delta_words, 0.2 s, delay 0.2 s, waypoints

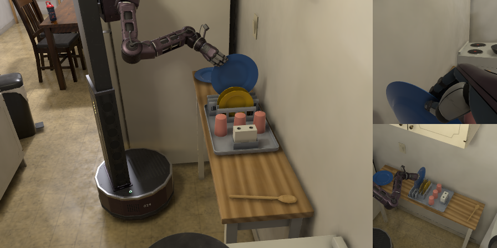R 149 583 1422, 76 64 11, 23 -11 -97, 0, tips 13 31 103, 18 43 105, 5 41 104, -10 39 101, -23 41 92. Base. Camera 871, -2 54 84, 100 4 0

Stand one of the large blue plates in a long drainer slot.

R right 12 down 38 near 4 tipleft 7t500521489i499484491m499492495r500498499l500501500 B500501500
